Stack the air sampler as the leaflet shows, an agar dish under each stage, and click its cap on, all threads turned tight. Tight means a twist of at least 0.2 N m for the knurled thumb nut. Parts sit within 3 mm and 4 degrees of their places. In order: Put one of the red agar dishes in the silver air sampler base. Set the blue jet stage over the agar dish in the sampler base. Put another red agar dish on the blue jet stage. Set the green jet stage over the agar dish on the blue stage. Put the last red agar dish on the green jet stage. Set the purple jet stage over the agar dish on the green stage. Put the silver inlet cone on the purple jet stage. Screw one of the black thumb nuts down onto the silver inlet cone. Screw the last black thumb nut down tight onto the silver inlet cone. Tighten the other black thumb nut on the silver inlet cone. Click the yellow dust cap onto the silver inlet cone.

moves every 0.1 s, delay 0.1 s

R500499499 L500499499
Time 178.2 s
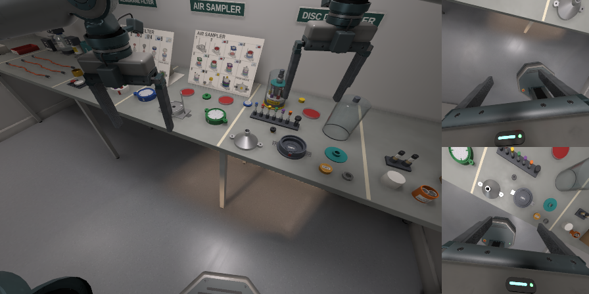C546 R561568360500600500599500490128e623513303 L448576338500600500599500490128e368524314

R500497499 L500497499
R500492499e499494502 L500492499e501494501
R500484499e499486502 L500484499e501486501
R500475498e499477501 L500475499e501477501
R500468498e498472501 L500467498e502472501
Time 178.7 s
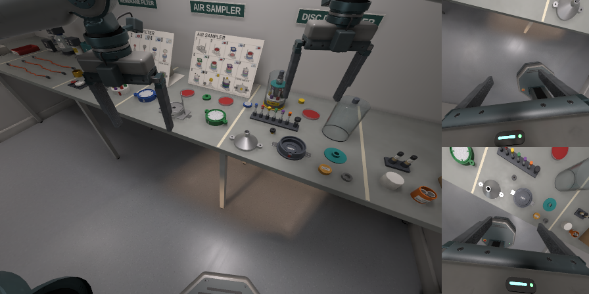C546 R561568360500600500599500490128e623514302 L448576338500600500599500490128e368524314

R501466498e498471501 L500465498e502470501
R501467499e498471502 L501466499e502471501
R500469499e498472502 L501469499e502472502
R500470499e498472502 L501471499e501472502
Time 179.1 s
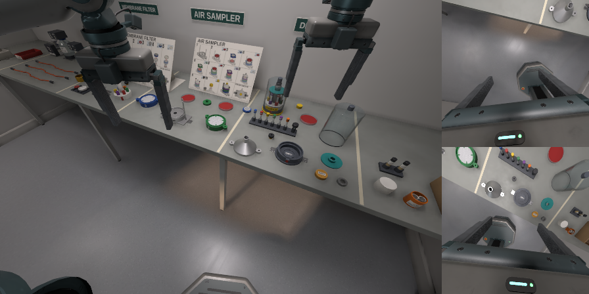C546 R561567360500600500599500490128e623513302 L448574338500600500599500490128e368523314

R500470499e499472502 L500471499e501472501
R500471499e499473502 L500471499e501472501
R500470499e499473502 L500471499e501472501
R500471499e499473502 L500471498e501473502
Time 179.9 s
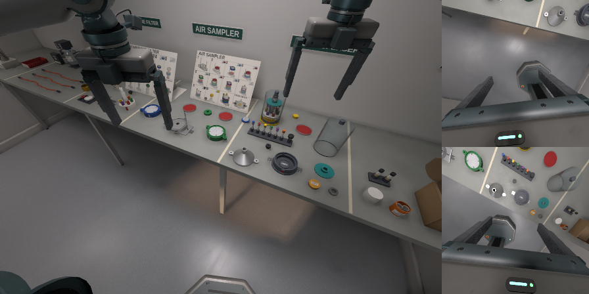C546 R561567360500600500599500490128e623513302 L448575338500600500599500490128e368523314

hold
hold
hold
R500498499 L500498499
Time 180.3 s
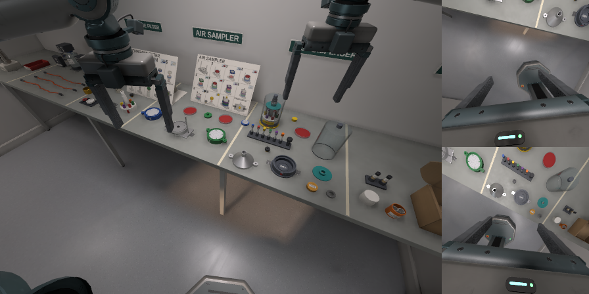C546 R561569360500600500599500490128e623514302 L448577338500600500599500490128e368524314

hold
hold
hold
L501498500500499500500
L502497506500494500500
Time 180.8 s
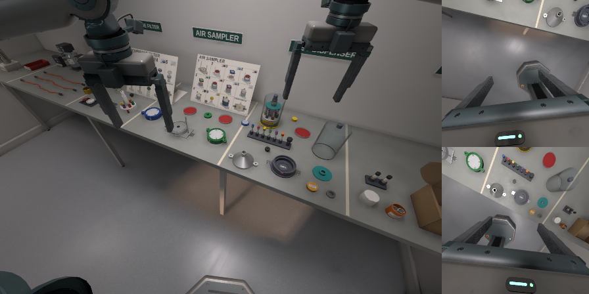C546 R561569360500600500599500490128e623514302 L448577338500600500599500490128e368524314

L504496516499486500500
L507494529499476500500e513493509
L508493541499466499500e519490512
L508492551499459500500e522487513
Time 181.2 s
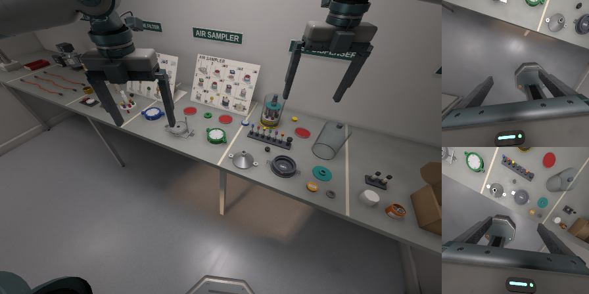C546 R561568360500600500599500490128e623514303 L449576342500600499600500501128e370523316

L507492557500454500500e525487515
L504492559500452501500e527486515
L501492557501454501500e526487514
L499492550502459501500e523488511
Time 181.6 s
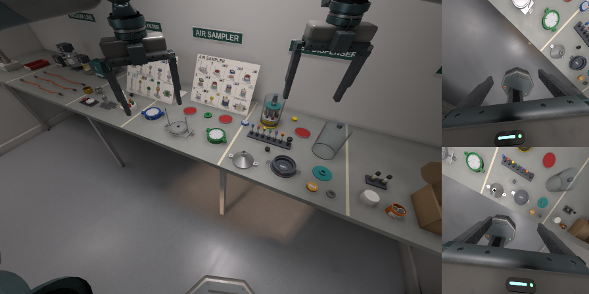C546 R561568360500600500599500490128e623513302 L451574358501600497589500545128e377519319

L497493539503468501500e518491509
L497495526503478501500e513494506
L498496514
hold
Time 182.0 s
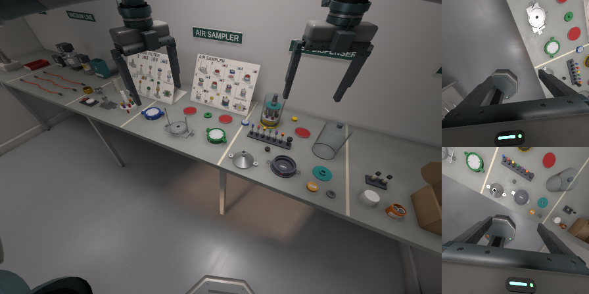C546 R561568359500600500599500490128e623513302 L451572372500600499566501575128e382515322

L500499501501498500500
hold
hold
hold
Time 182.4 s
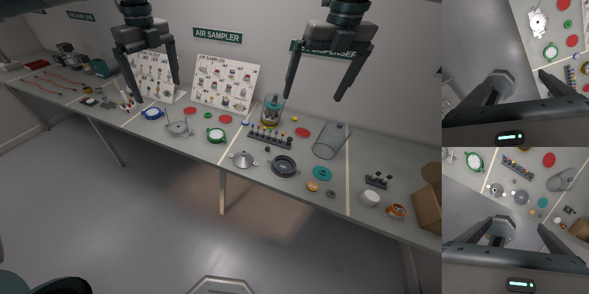C546 R561568359500600500599500490128e623513302 L450571373500600500562500578128e383515322

hold
hold
L500498497
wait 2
L501498498
hold
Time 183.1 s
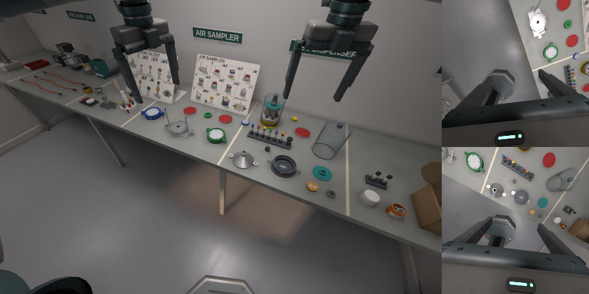C546 R561568359500600500599500490128e623513302 L450571373500600500562500578128e383515322

hold
L500499499
R502500499
R508503498
R517508498
R530514498
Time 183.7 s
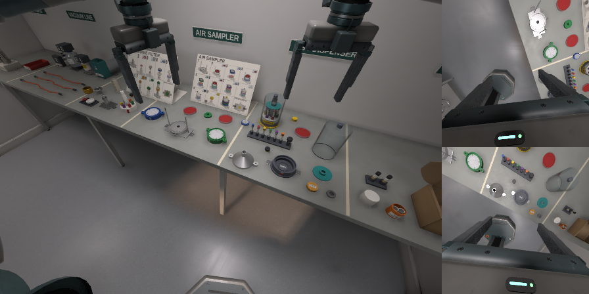C546 R562569359500600500599500490128e623514302 L450571373500600500563500578128e383515322

R540518498
R546521498
R547521498e526517482
R544520497
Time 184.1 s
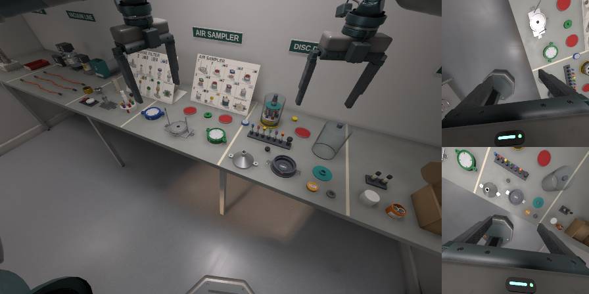C546 R574574359500600500599500490128e630518298 L450571373500600500563500578128e383515322

R538517497
R529514498
R521510498
R513506499
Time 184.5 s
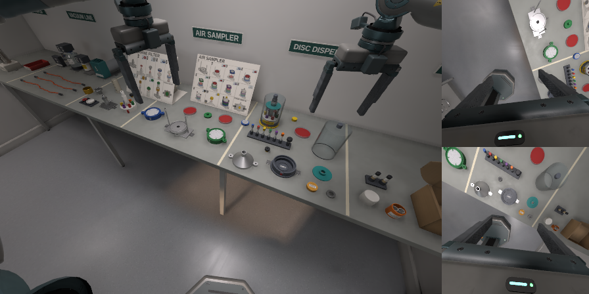C546 R585580359500600500599500490128e637523293 L450571373500600500563500578128e382515322

hold
hold
hold
hold
hold
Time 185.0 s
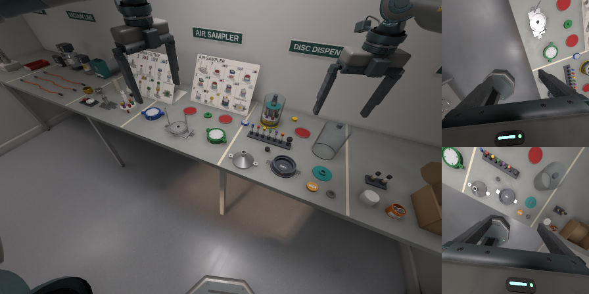C546 R587581359500600500599500490128e639524292 L450571373500600500563500578128e383515322

hold
R499498498
R499498497
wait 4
B501502500
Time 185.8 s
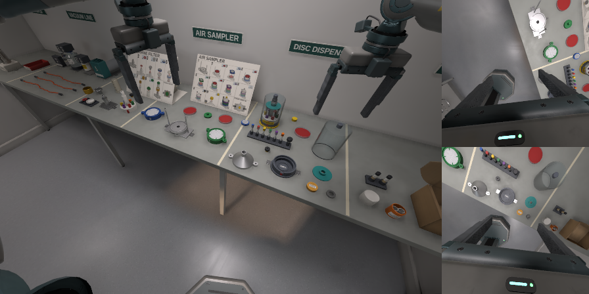C546 R587581359500600500599500490128e639524291 L450571373500600500563500578128e383515322

B505506499
B511512497
R498499501 B517518495
B522524494
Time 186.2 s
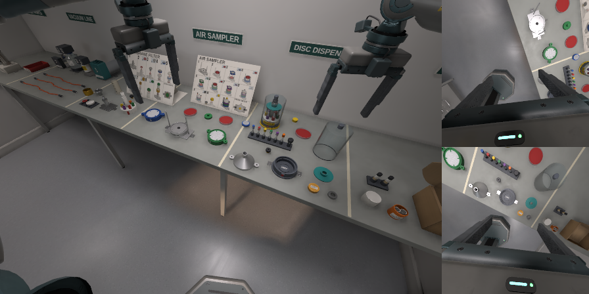C546 R587581359500600500599500490128e639524292 L450571374500600501563500578128e383515322

B527529493
B532534492
B536539490
B540543489
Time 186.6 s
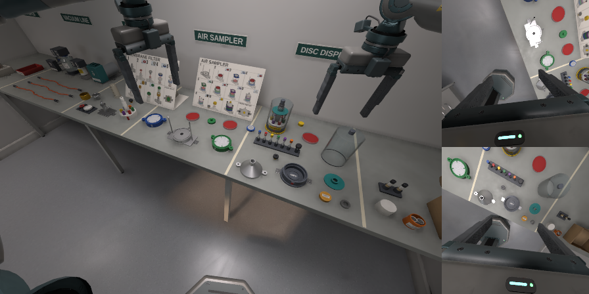C546 R587581359500600500599500490128e640524290 L450571374500600500562500578128e384515320

B543546488
B546549488
B548551488
B550553487
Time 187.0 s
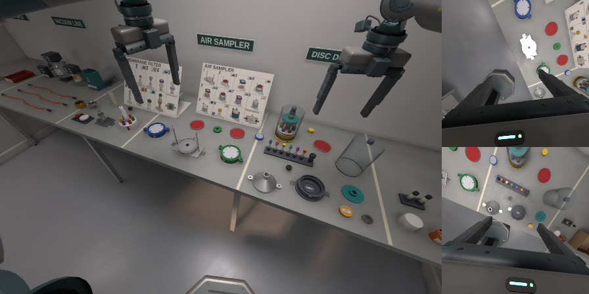C546 R587581359500600500599500490128e641524290 L450571373500600500563500578128e385515319

B551554487
B551554486
B551554487
B550553487
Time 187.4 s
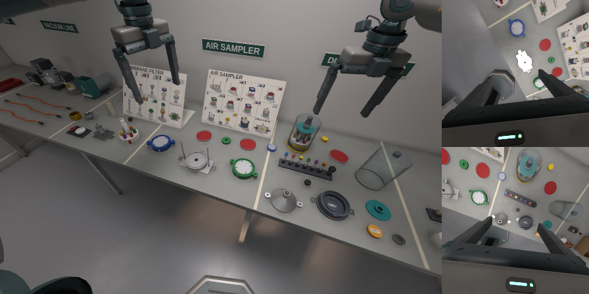C546 R587581359500600500599500490128e641524289 L450571373500600500563500578128e385515319

B548551487
B545549488
B543546489
B540542490
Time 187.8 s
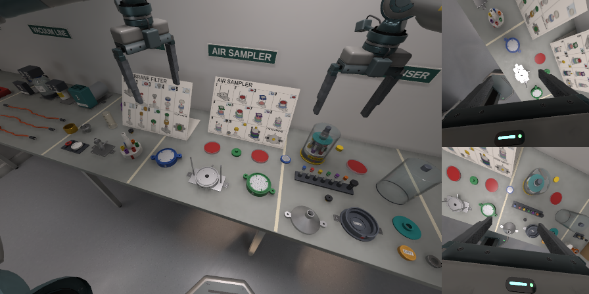C546 R587581358500600500599500490128e641524289 L450571373500600500563500578128e385515319

B536538490
B531534492
B526528493
B521523494
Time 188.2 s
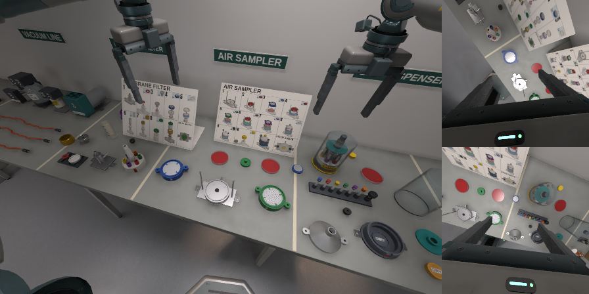C546 R587581358500600500599500490128e640524289 L450571373500600500563500578128e384515319

B516517495
B510512497
B505505499
hold
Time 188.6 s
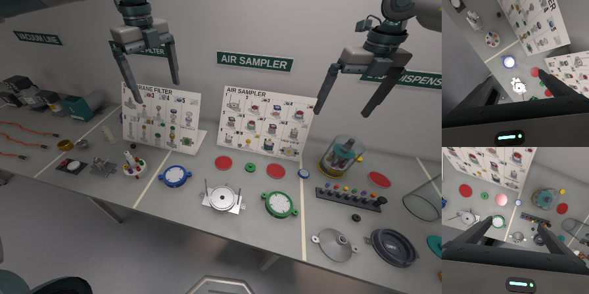C546 R588581358500600500599500490128e639524290 L450571373500600500563500578128e383515321

hold
hold
hold
hold
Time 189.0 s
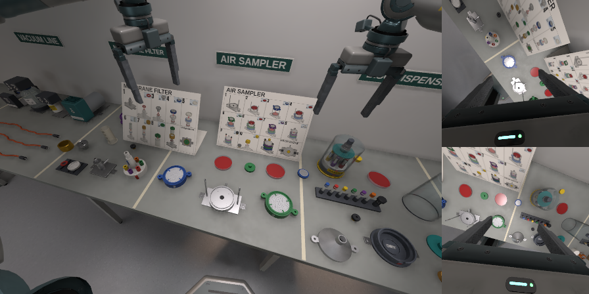C546 R587581359500600500599500490128e638524292 L450571373500600500563500578128e382515322

hold
hold
hold
L506507499500500500484
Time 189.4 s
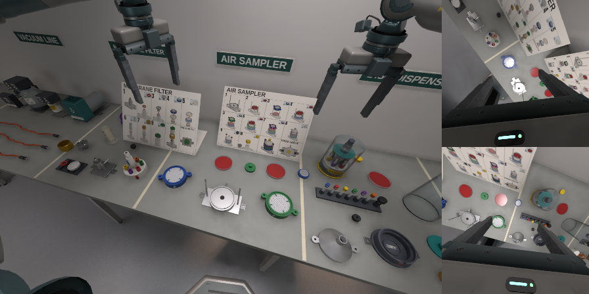C546 R587581359500600500599500490128e639524291 L450571373500600500563500578128e383515322

L512517500
L520532502
L527542503
L533551504
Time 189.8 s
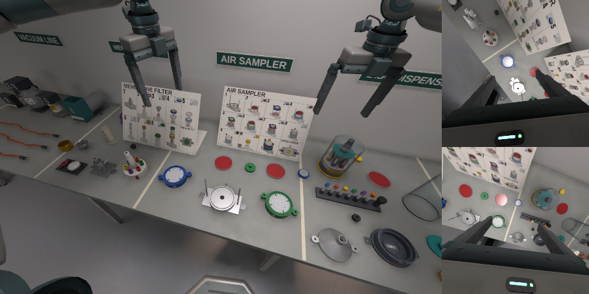C546 R587581359500600500599500490128e639524291 L454577374500600500562500578112e384516324

L538556504e527522524
L540560504e531524525
L541561503
L540562504501501500500
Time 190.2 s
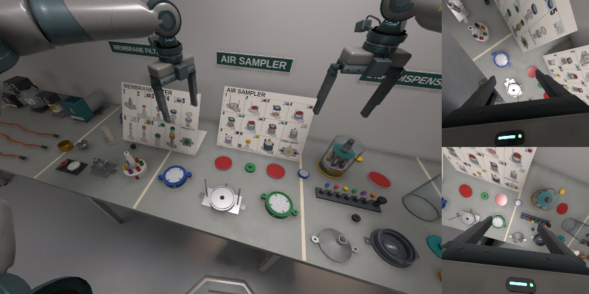C546 R587581359500600500599500490128e639524291 L464592375500600500562501578112e391523331

L540562504
L540562504
L541562504500501499500e539534521
L541561504e540534519
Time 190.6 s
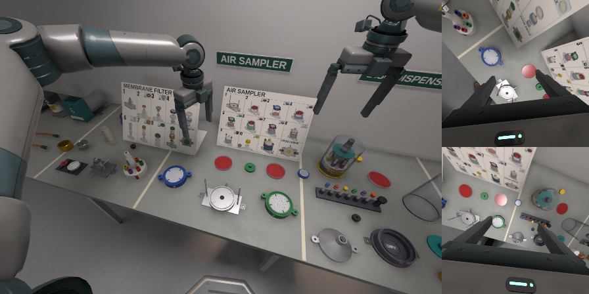C546 R587581359500600500599500490128e639524291 L478614377499600500563501578112e402532338

L541561504
L539562504
L538563504
L534563504
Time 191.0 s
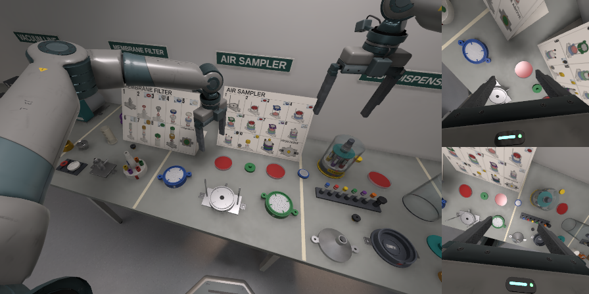C546 R587581359500600500599500490128e638524291 L490633379499600499564501577112e414542343

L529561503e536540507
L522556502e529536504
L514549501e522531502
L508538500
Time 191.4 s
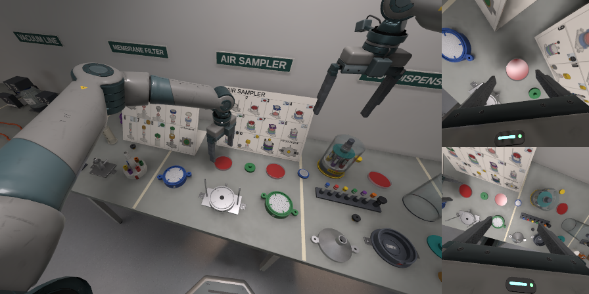C546 R587581359500600500599500490128e638524291 L499652380500600499564501577112e425554346

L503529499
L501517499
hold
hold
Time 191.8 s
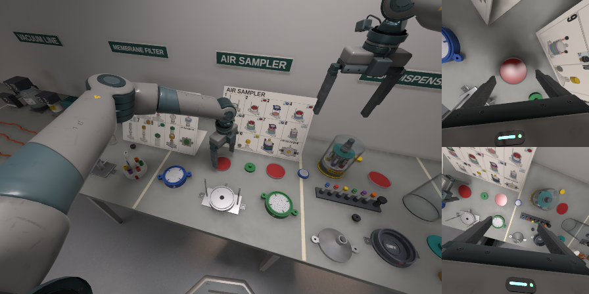C546 R587581359500600500599500490128e638524291 L501660380500600500564501577112e429561346

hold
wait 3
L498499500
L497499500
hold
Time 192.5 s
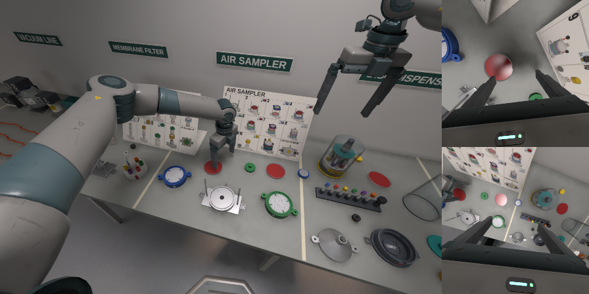C546 R587581359500600500599500490128e638524291 L501661380500600500564500577112e429562346

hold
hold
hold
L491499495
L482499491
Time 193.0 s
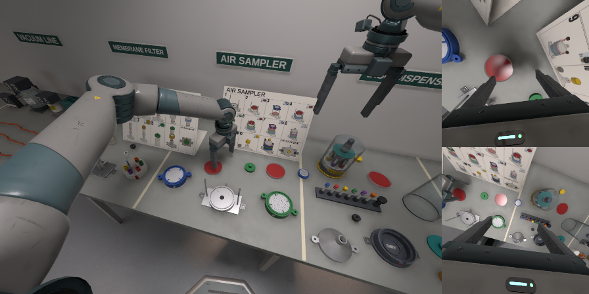C546 R587581359500600500599500490128e638524291 L500661380500600500564500577112e429562346

L472501486
L467505483500501500500
L469510485
L477515488e482506496
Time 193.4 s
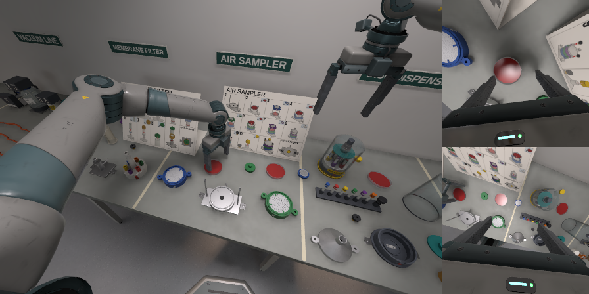C546 R587581359500600500599500490128e638524291 L494661377500600500564500577112e422561346

L486518493e493509498
L493517496500500500500
L497512497
hold
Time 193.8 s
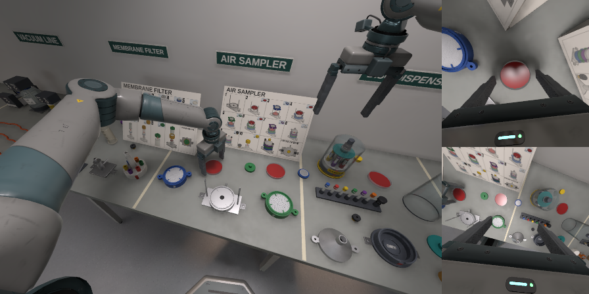C546 R587581359500600500599500490128e639524291 L488666375500600500564500577112e417563345

hold
hold
L499500499
hold
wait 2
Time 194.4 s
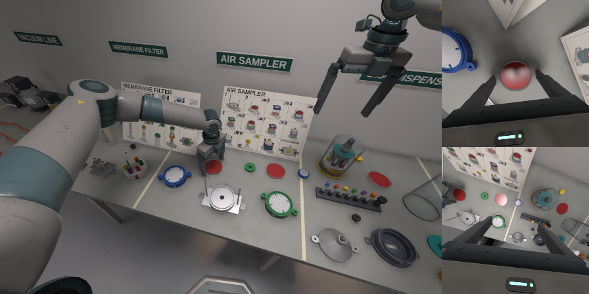C546 R587581359500600500599500490128e638524291 L488668374500600500564500577112e417564345

L500499499500500500472
hold
hold
hold
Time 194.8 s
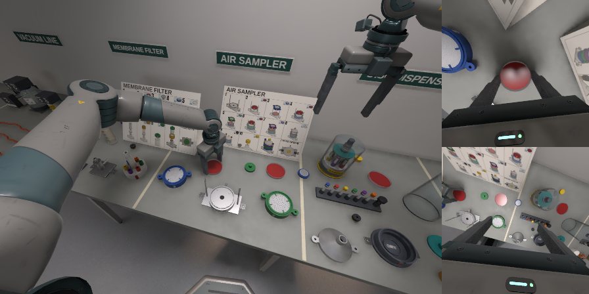C546 R587581359500600500599500490128e638524291 L488668374500600500564500577087e417564345

L499493499
L499483499
L499467497
L500452494
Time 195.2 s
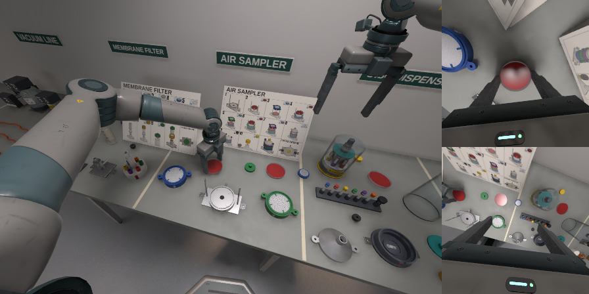C546 R587581359500600500599500490128e638524291 L488666374500600500564500577087e417563344

Re498500503 L502440487e491463499
L505433477500499500500e492458498
L507433466e493457497
L510438454e494459496
